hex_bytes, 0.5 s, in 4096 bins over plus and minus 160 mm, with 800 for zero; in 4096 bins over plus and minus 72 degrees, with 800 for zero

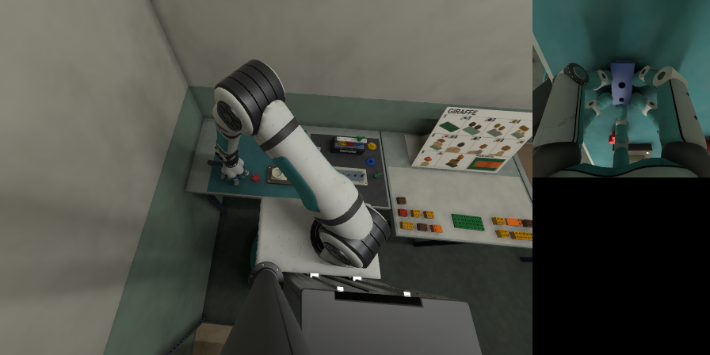R -147 895 371, 0 100 0, 87 0 49, 36, tips 0 -31 146, 30 -6 146, 13 17 144, -15 20 145, -19 -7 144. Base. Camera 1689, 0 93 37, 100 0 0

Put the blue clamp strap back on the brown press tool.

7F98186ED800800800DDA8008008007E07C17F07EC81580181A7F77F07EC832805800800800
